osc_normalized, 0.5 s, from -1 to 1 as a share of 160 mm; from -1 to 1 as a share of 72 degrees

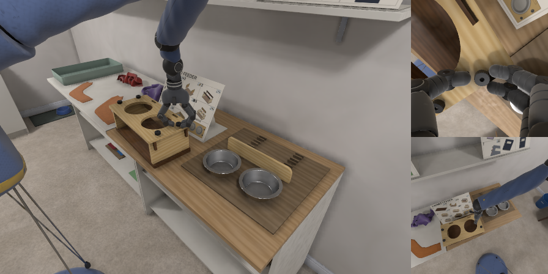R 704 -191 155, 1 0 -100, 57 -82 0, 27, tips 0 -25 159, 15 24 160, -15 24 160. Base. Camera 55 -794 685, 68 48 -56, 57 -82 0

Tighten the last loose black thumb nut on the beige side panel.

[-0.006, -0.006, 0.003, 0.000, 0.000, 0.285, 0.84, 0.000, 0.045, 0.000, 0.000, -0.051, 0.000, 0.000, -0.049, 0.001, 0.000, 0.000, 0.000]
